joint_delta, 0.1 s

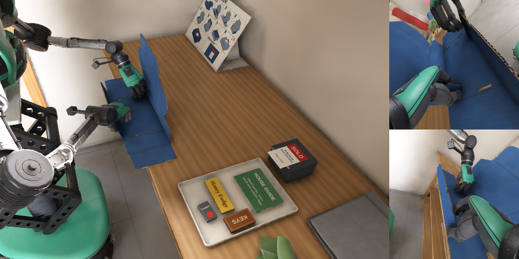R joints 28 67 -62 127 49 -28 1, 347 -97 813, 11 16 -98, 52 83 20, 37, tips 16 23 123, 21 75 125, 4 75 125, -12 73 122, -27 75 109. L joints 25 33 -37 98 60 -60 -55, 467 90 778, 22 2 -97, -15 99 -2, 0, tips 18 -38 123, 19 -50 125, 4 -49 124, -12 -48 121, -27 -48 109. Torso joints 279. Base. Camera 253 -933 1573, 32 65 -69, 91 -40 5

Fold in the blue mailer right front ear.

R451535566561393471658500t499499501i500499500m500499500r500497500l500497500 L498492492471499508483500t499480492i500510496m500503498r500500500l501500500 B500500500
